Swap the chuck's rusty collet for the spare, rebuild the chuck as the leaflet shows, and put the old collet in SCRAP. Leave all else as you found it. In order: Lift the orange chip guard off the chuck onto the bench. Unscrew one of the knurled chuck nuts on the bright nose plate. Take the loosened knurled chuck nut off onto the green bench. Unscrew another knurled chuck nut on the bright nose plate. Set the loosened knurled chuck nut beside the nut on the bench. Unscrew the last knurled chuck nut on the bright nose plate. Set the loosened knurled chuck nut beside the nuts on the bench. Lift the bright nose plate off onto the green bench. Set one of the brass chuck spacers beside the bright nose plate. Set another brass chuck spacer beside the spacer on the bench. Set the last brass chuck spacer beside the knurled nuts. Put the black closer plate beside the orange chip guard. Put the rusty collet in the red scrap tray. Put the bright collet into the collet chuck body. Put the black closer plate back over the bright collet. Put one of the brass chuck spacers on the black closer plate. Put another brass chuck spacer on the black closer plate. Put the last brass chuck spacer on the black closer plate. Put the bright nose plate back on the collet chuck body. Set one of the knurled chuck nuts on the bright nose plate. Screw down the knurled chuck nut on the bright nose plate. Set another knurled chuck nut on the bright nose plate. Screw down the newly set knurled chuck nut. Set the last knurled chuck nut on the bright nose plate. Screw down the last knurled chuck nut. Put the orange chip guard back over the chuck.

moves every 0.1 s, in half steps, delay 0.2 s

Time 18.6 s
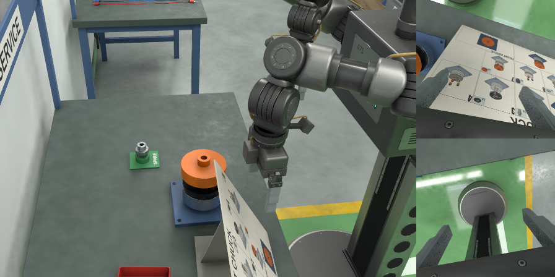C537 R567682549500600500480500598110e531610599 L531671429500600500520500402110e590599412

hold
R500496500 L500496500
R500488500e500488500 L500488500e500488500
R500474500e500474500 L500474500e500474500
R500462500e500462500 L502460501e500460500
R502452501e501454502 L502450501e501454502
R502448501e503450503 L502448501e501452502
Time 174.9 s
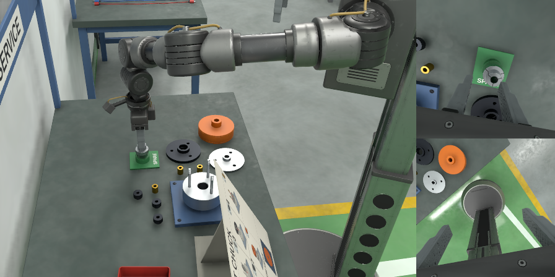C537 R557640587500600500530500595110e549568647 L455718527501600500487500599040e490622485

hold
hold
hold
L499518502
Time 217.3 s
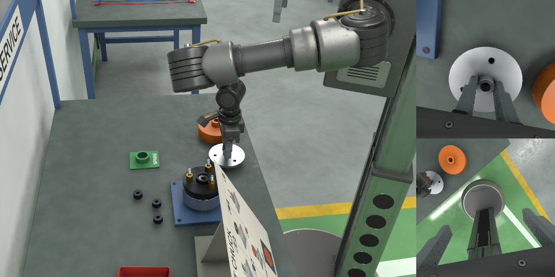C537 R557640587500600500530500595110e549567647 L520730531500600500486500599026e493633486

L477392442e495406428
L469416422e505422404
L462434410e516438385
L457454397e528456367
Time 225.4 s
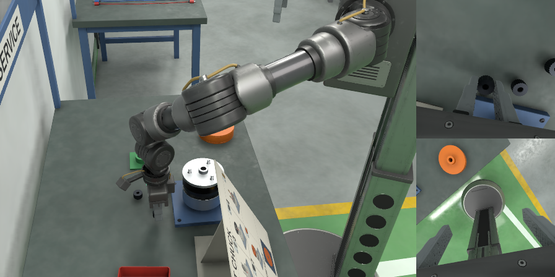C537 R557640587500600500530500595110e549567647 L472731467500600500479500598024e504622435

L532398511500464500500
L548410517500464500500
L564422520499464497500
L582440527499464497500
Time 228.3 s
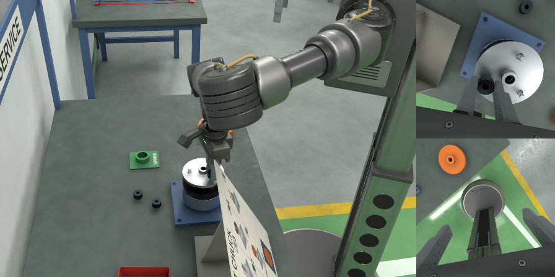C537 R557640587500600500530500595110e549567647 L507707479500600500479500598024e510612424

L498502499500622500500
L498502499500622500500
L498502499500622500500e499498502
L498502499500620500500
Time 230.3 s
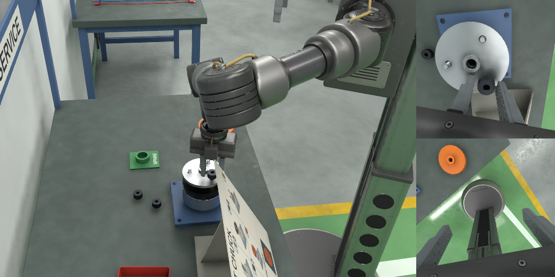C537 R557640587500600500530500595110e549567647 L507707479500600500600500494033e510611425

L500500500500376500500
L500500500500376500500e501502498
L500498500500376500500
L502498501500376500500
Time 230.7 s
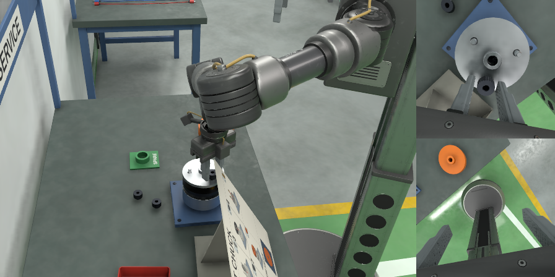C537 R557640587500600500530500595110e549567647 L507707479500600500577500564033e510612425

L502500501500376500500e500500500
L500500500500374500500
L500500500500374500500
L500500500498384499484e496498503
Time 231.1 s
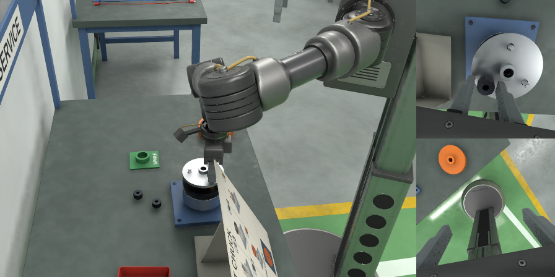C537 R557640587500600500530500595110e549567648 L507707479500600500503500600033e511612424

L500500500498426499500
L500498500500478500500
L500498500500544500500
L500498500500594500500
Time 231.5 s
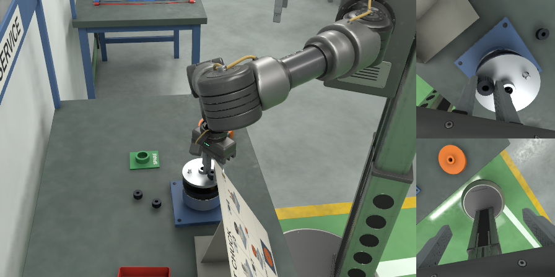C537 R557640587500600500530500595110e549567647 L507707479500600500426500568025e510612425

L500500500500620500500e498496504
L500500500500624500500
L500500500500624500500
L500500500500626500500
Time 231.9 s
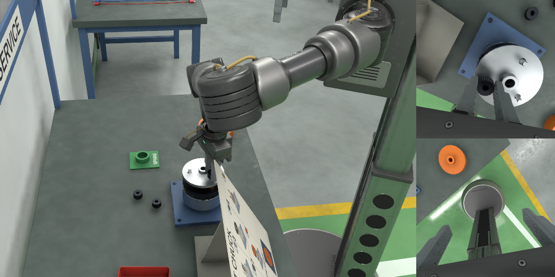C537 R557640587500600500530500595110e549567647 L507707479500600500468500595025e510612425

L500500500500624500500e498496499
L501500498500624500500
L501500498500624500500
L501500498500626500500
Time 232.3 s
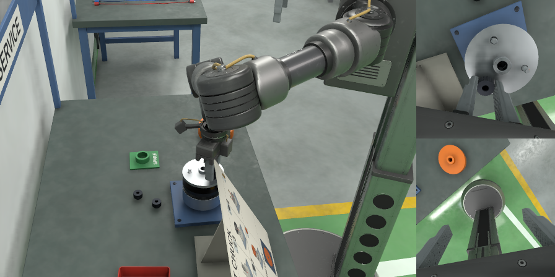C537 R557640587500600500530500595110e548567647 L507707479500600500551500586025e510611425

L501500498500624500500e499494497
L499500497500624500500
L499500497500624500500
L499500497500624500500
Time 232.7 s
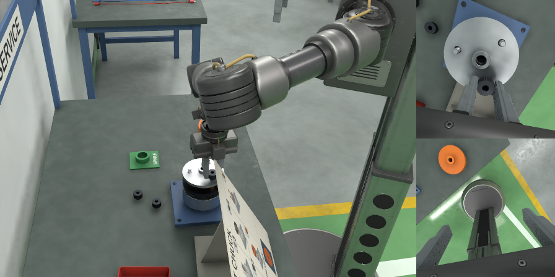C537 R557640587500600500530500595110e549567647 L507707479500600500599500517025e510611425

L498500499500624500500e498492504
L498500499500616500515
L498500499500574500508
L498498499500520500500
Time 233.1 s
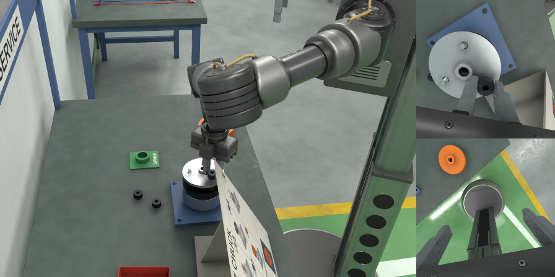C537 R557640587500600500530500595110e549567647 L507707479500600500583500445025e510611425

L498498499500456500500
L500500500500408500500
L502500501500382500500
L502500501500376500500e498498504
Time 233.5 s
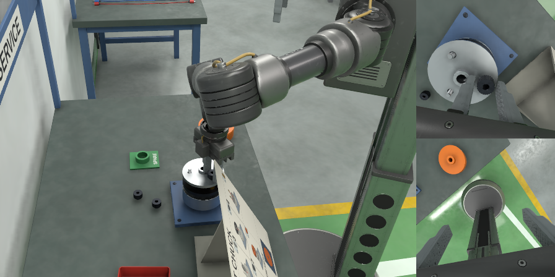C537 R557640587500600500530500595110e549567647 L507707479500600500557500418033e510610425

L500500500500376500500
L500500500500376500500
L500500500500376500500
L500498500500374500500
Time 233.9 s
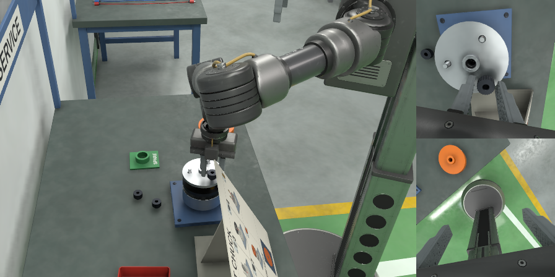C537 R557640587500600500530500595110e548567647 L507707479500600500600500494033e510611425

L500498500500376500500e498496504
L502500501500376500500
L502500501500376500500
L502500501500374500500
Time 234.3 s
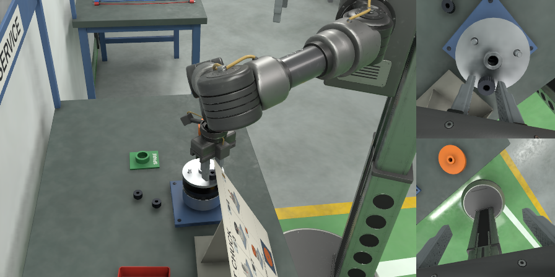C537 R557640587500600500530500595110e548567647 L507707479500600500577500564033e510611425

L500500500500376500500e500502500
L500500500500376500500
L500498500500376500500
L500498500500382500500e500498500
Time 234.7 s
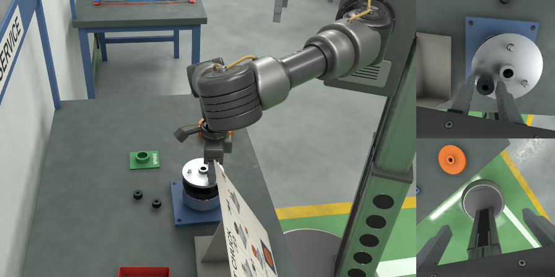C537 R557640587500600500530500595110e549567647 L507707479500600500491500600033e510612424

L500500500500424500500
L500500500500468500500
hold
hold
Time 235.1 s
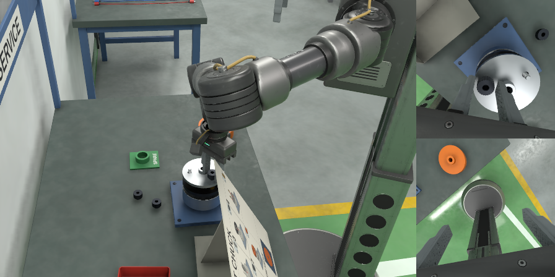C537 R557640587500600500530500595110e549567647 L507707479500600500426500567033e510612424

L500500500500502500484
L500500500500512500500
L500500500500552500500
L500500500500594500500
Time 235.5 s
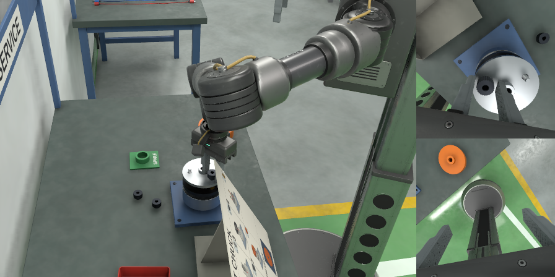C537 R557640587500600500530500595110e549567647 L507707479500600500425500566031e510612424

L500500500500618500500e498494504
L500500500500624500500
L500500500500626500500
L500500500500624500500
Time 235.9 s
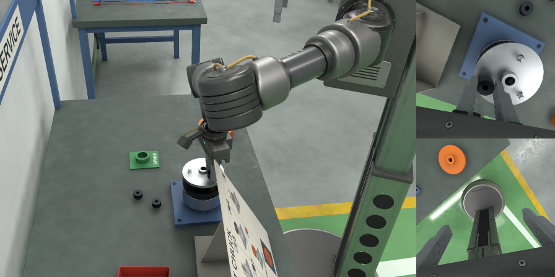C537 R557640587500600500530500595110e549567647 L507707479500600500479500598025e510612424

L501500498500624500500
L501500498500624500500e498492504
L501500498500624500500
L501500498500624500500
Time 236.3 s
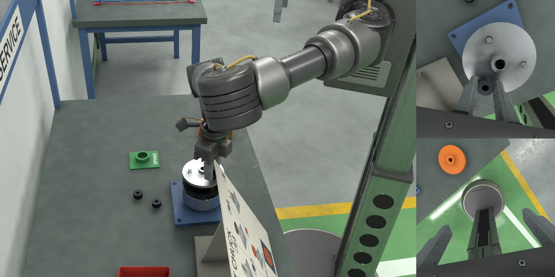C537 R557640587500600500530500595110e549567647 L507707479500600500560500580025e510612424

L501500498500624500500
L499500497500624500500
L499500497500624500500e499494502
L499500497500624500500
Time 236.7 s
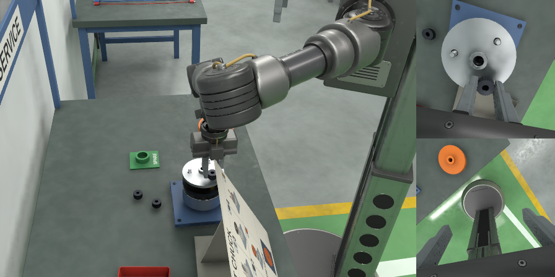C537 R557640587500600500530500595110e549567647 L507707479500600500600500506025e510611425

L499500497500624500500
L498500499500616500515
L498500499500576500508
L498500499500522500500
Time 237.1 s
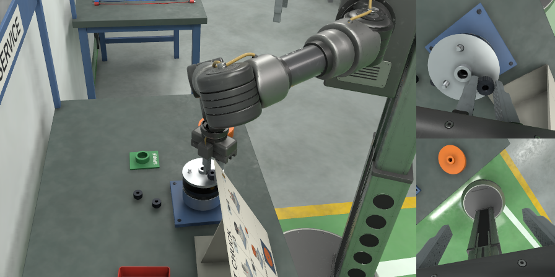C537 R557640587500600500530500595110e549567647 L507707479500600500577500437025e510611425

L498500499500456500500e498494499
L500500500500406500500
L500498500500382500500
L502498501500374500500
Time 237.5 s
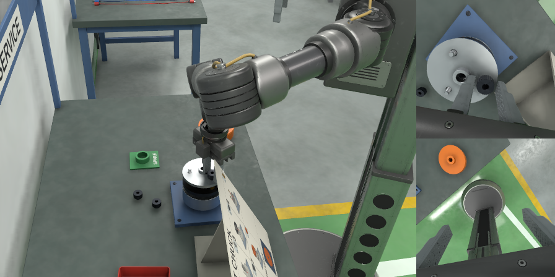C537 R557640587500600500530500595110e549567647 L507707479500600500562500422033e510611425

L502498501500376500500e500500500
L500500500500376500500
L500500500500374500500
L500500500500374500500e500498500
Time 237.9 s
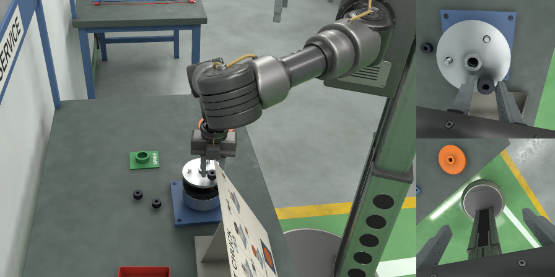C537 R557640587500600500530500595110e549567647 L507707479500600500600500493033e510611425

L500500500500376500500
L500500500498376499500
L502500501498376499500
L500498500500376500500e500496500
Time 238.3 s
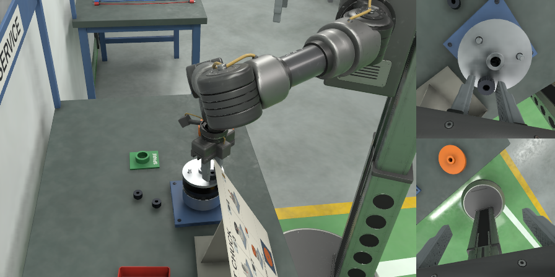C537 R557640587500600500530500595110e548567647 L507707479500600500570500572033e510611425

L500498500499374502500
L500500500500376500500
L502500501500376500500
L500500500500384500484
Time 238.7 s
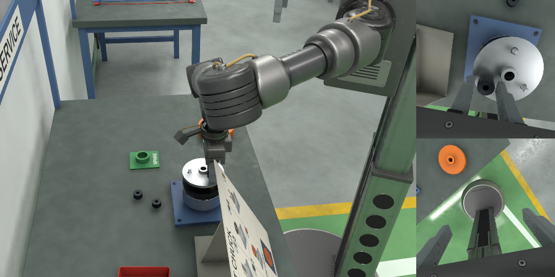C537 R557640587500600500530500595110e548567647 L507707479500600500480500598033e510611425

L500500500500424500500
L500500500500480500500
L500500500500544500500e496490503
L500500500500594500500
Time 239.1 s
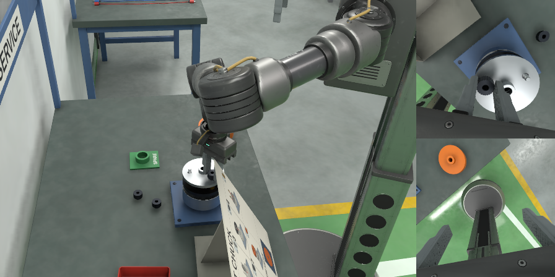C537 R557640587500600500530500595110e548567647 L507707479500600500425500567025e511612424

L500500500500618500500
L500500500500624500500
L500500500500626500500
L500500500500626500500e498496504
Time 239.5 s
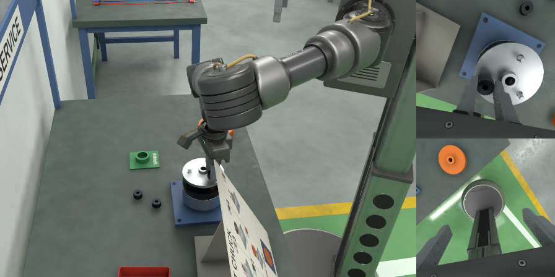C537 R557640587500600500530500595110e549567648 L507707479500600500468500595024e510611424

L501500498500624500500
L501500498500624500500
L501500498500626500500
L501500498500626500500e498494504
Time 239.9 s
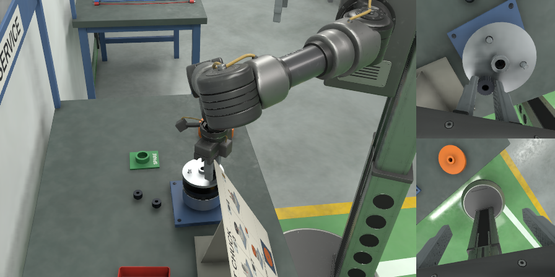C537 R557640587500600500530500595110e549567647 L507707479500600500551500586024e510611425

L501500498500624500500
L499500497500624500500
L499500497500624500500
L499500497500624500500
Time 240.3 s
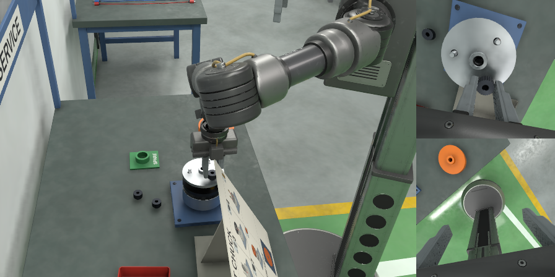C537 R557640587500600500530500595110e549567647 L507707479500600500599500517024e510611425

L499500497500624500500e499494502
L498500499500616500514
L498500499500574500509
L498500499500522500500
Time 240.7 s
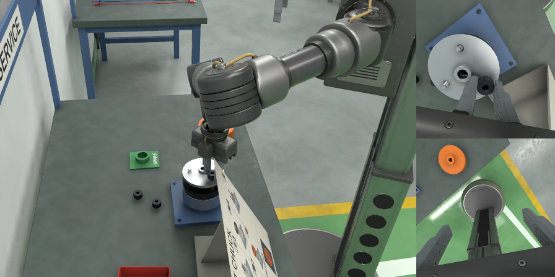C537 R557640587500600500530500595110e549567647 L507707479500600500570500429024e510611425

L498500499500456500500
L500498500500406500500
L502498501500382500500e500498500
L502500501500376500500
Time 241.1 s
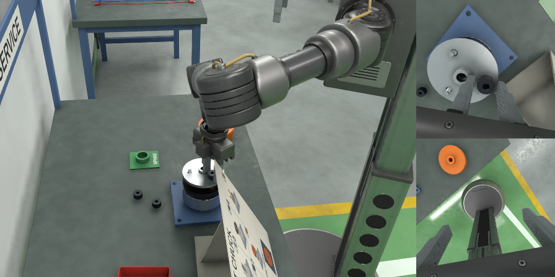C537 R557640587500600500530500595110e549567647 L507707479500600500562500422033e510611425

L500500500500374500500
L500500500500376500500
L500498500500376500500e500500500
L500500500500376500500
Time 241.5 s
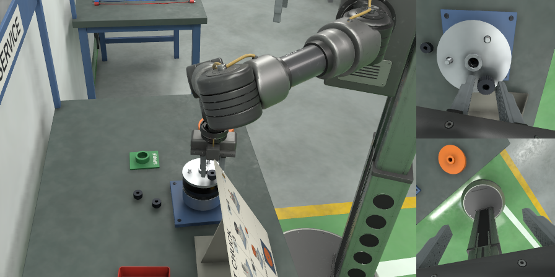C537 R557640587500600500530500595110e548567647 L507707479500600500600500505033e510611425

L500498500500376500500e499494502
L502498501498374499500
L500500500498376499500
L500502500500376500500
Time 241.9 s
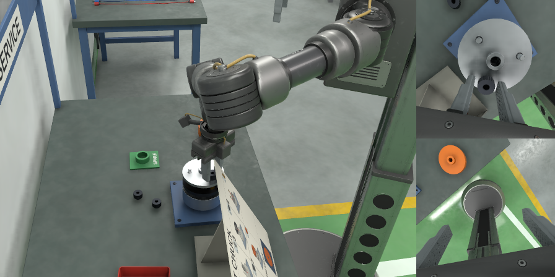C537 R557640587500600500530500595110e549567647 L507707479500600500562500579033e510611424

L500500500500376500500
L502498501500374500500e499498502
L503500499500376500500
L500498500500384500500
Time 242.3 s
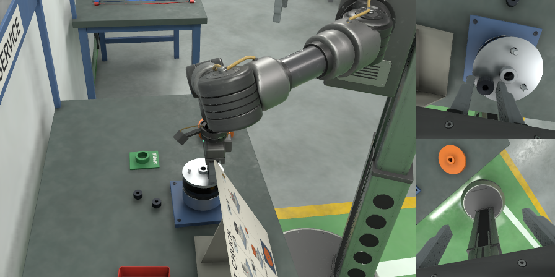C537 R557640587500600500530500595110e548567647 L507707479501600500480500598033e511612424

L500498500500424500500
L500500500500468500500
hold
hold
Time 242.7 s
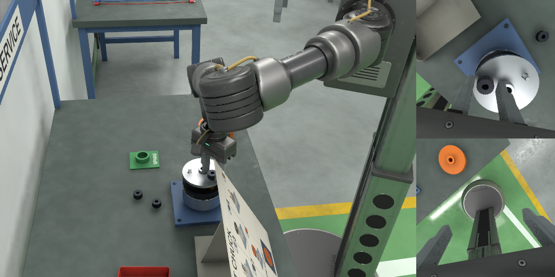C537 R557640587500600500530500595110e549567647 L507707479500600501425500566033e511612424

hold
L500500500498502499484
L500500500498512499500
L499500502500550500500
L502500501500594500500e497494501
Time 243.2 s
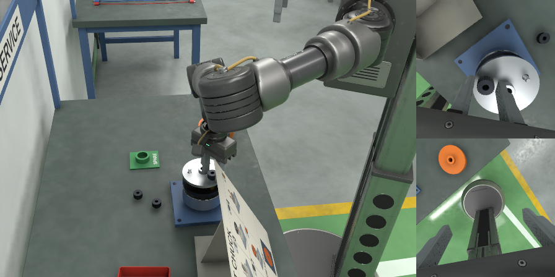C537 R557640587500600500530500595110e549567647 L507707479500600500425500566033e511612424

L502500501500618500500
L502500501500624500500
Re498500499 L502500501500624500500e500498500
L500500500500624500500
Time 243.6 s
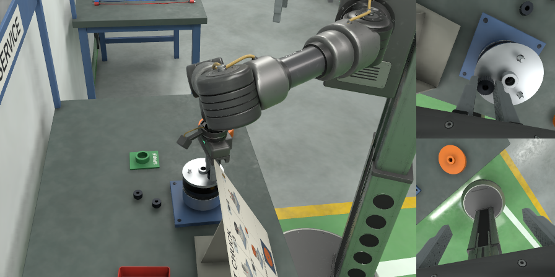C537 R557640587500600500530500595110e549567647 L507707479500600500468500595025e510611425

L501500498500624500500
L501500498500624500500e501498498
L501500498500624500500
L501500498500626500500
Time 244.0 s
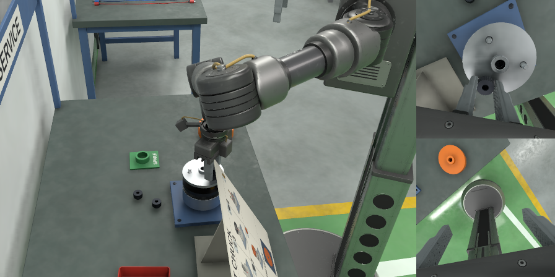C537 R557640587500600500530500595110e549567647 L507707479500600500560500580025e510612425

L501500498500626500500e501498498
L499500497500624500500
L499500497500624500500
L499500497500624500500e500492500
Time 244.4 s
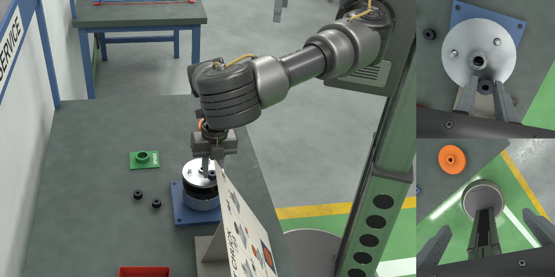C537 R557640587500600500530500595110e549567647 L507707479500600500599500517025e510611425

L499500497500624500500
L499500497498616499514
L497500496498574499508
L496500498500520500500
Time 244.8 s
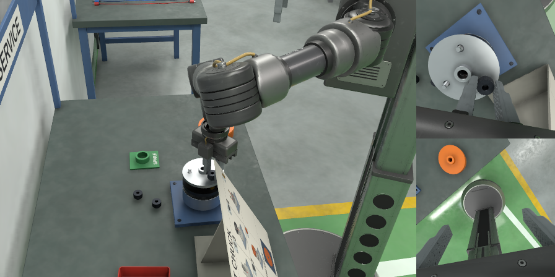C537 R557640587500600500530500595110e549567647 L507707479500600500570500429025e510610425

L498500499500456500500
L502498501500408500500
L502498501500380500500e499498502
L502500501500374500500
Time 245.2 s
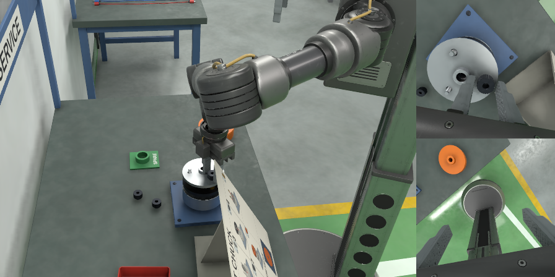C537 R557640587500600500530500595110e549567647 L507707479500600500569500427033e510611425

L500500500500376500500
L500500500500376500500
L500498500500376500500e499498502
L500500500500376500500
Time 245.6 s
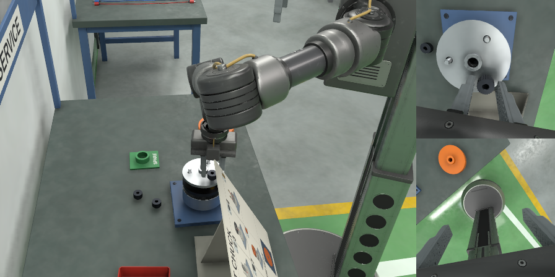C537 R557640587500600500530500595110e548567647 L507707479500600500600500494033e510611425

L500500500500376500500
L500500500500376500500e500500500
L500498500500376500500
L500498500500376500500
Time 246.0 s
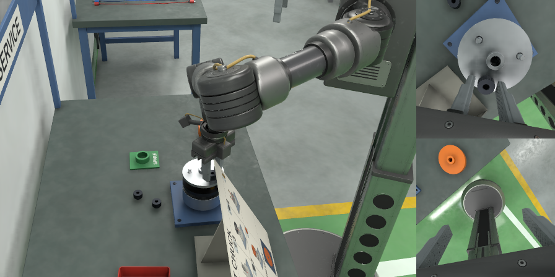C537 R557640587500600500530500595110e548567647 L507707479500600500562500579033e510612424

L502500501498376499500
L500500500498374499500e496498503
L499500502500374500500
L500500500500384500484
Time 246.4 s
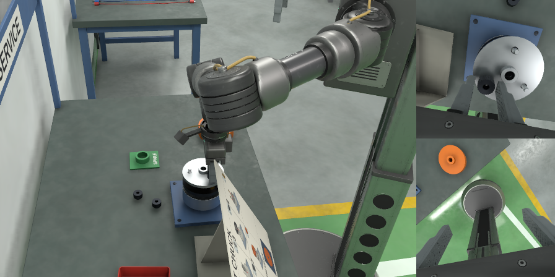C537 R557640587500600500530500595110e549567647 L507707479500600500492500600033e510612424

L502500501500428500500
L502500501500480500500
L502500501500544500500
L502500501500594500500e497492501
